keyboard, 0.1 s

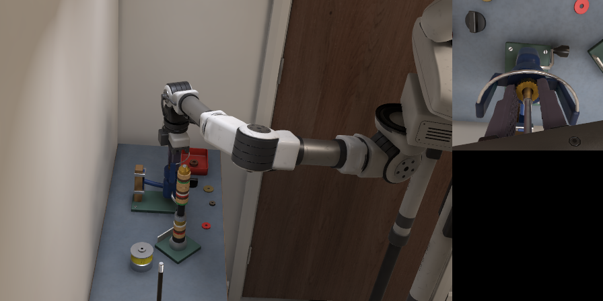R -39 1043 1434, 0 100 0, 34 0 -94, 24. Camera 1189, 6 56 82, 99 -10 0

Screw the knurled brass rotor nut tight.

> e12 x24
